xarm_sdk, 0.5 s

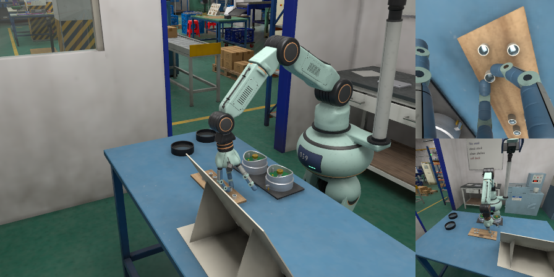R 545 79 40, -10 15 -98, 57 -80 -18, 66, tips 0 -89 145, 16 9 148, -14 8 147. Base. Camera 1201 1089 749, -44 -81 -39, -88 48 0
arm.set_servo_cartesian([545.2, 78.6, 39.7, -169.4, -0.1, 35.1])
arm.set_gripper_position(393)
arm.move_thumb(0.0, -88.7, 145.1)
arm.move_index(15.7, 8.9, 147.5)
arm.move_middle(-13.5, 7.9, 147.5)
base.move(0.0, 0.0, 0.0)

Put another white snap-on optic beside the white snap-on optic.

arm.set_servo_cartesian([488.1, 93.4, 110.4, -169.6, 0.0, 38.2])
arm.set_gripper_position(378)
arm.move_thumb(0.0, -89.0, 145.2)
arm.move_index(14.4, 8.6, 146.4)
arm.move_middle(-11.4, 7.9, 146.6)
